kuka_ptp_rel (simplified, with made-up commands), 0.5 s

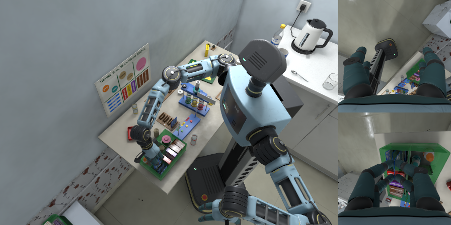R joints 91 2 -106 59 -61 75 -77, 485 59 122, -25 23 -94, 56 -76 -33, 0, tips 19 -8 130, 19 7 131, -19 8 131, -19 -8 131. L joints 115 96 -87 122 -75 115 10, 323 399 319, 0 -1 -100, 94 -34 0, 112, tips 19 66 131, 19 -66 131, -19 -66 131, -19 66 131. Torso joints 820. Base. Camera 546 508 1190, -15 -55 -82, -97 24 1

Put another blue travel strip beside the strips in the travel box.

R: PTP_REL {A1 -2.64, A2 -1.49, A3 -0.74, A4 -3.09, A5 -0.72, A6 -0.76, A7 -1.52}
L: PTP_REL {A1 0.01, A2 -0.10, A3 0.02, A4 0.06, A5 0.06, A6 0.01, A7 0.17}
